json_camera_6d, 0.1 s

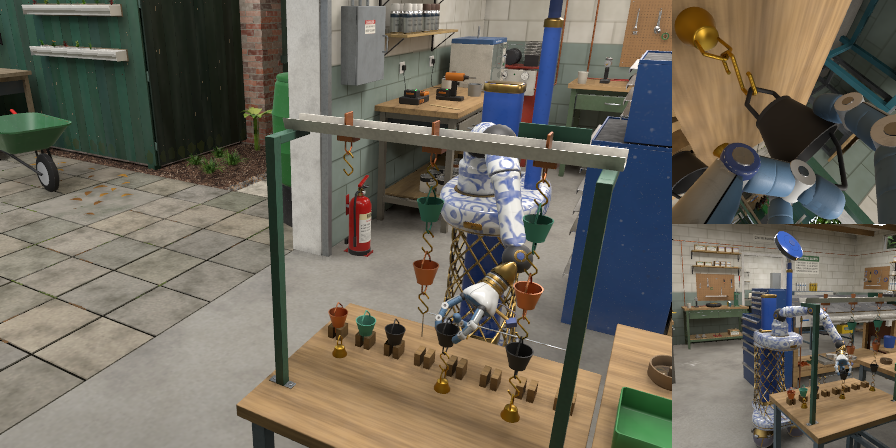R 283 269 1372, -68 73 -10, -54 -59 -60, 48, tips 0 28 103, 31 14 149, -31 14 149. Base. Camera 910, 0 -93 -37
{"arm": {"position": [0.283, 0.269, 1.372], "rotation": [0.498, 0.353, -0.792, -0.540, -0.589, -0.601], "gripper": 0.048, "thumb": [0.000, 0.028, 0.103], "index": [0.031, 0.014, 0.149], "middle": [-0.031, 0.014, 0.149]}, "base": [0.000, 0.000, 0.000]}

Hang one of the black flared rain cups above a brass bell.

{"arm": {"position": [0.277, 0.236, 1.360], "rotation": [0.505, 0.351, -0.788, -0.537, -0.587, -0.606], "gripper": 0.033, "thumb": [0.000, 0.028, 0.102], "index": [0.016, 0.011, 0.145], "middle": [-0.017, 0.011, 0.146]}, "base": [0.000, 0.000, 0.000]}
